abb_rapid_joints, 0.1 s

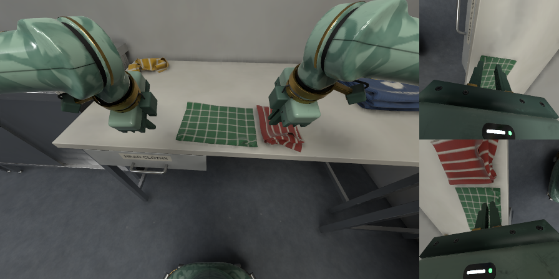R joints 120 47 -85 126 121 -112 25, 506 -171 944, 37 1 -93, -93 -1 -37, 5. L joints 121 45 -87 131 114 -111 32, 504 156 944, 47 0 -88, 88 0 47, 26. Torso joints 168. Base. Head 0 50. Camera 224 1 1194, 64 0 -77, 0 -100 0
T_ROB_R: MoveAbsJ [120.1,46.9,-85.3,126.0,120.9,-112.1,25.0], vmax, fine, tool0;
T_ROB_R: g_MoveTo 5.0;
T_ROB_L: MoveAbsJ [120.9,44.6,-86.9,130.6,113.8,-111.3,31.5], vmax, fine, tool0;
T_ROB_L: g_MoveTo 25.9;
Set_torso [168.2];
Set_base [0.0,0.0,0.0];
Set_head [0.0,50.0];

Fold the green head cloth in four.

T_ROB_R: MoveAbsJ [120.1,46.9,-85.3,126.0,120.9,-112.0,24.9], vmax, fine, tool0;
T_ROB_R: g_MoveTo 7.5;
Set_base [15.1,-30.4,3.4];
